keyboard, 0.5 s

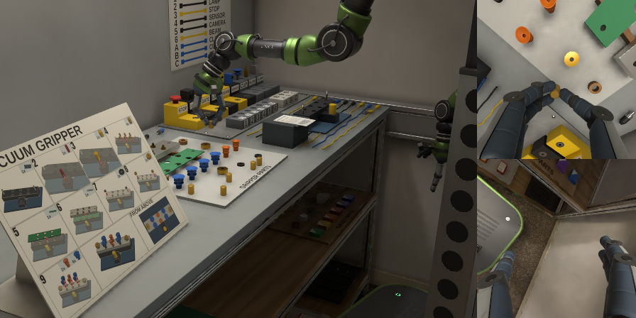R 667 719 1811, -14 87 48, -4 -49 87, 126, tips 0 -75 146, 12 74 147, -12 74 147. L -84 494 1660, 5 100 1, -98 5 -19, 5, tips 0 12 145, 12 -9 146, -12 -10 147. Base. Camera 1440, 0 35 94, 100 -1 0

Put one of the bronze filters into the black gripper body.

L> d74 r43 w66 e6 x5 thumb 0 -2 -1 middle 0 2 -1
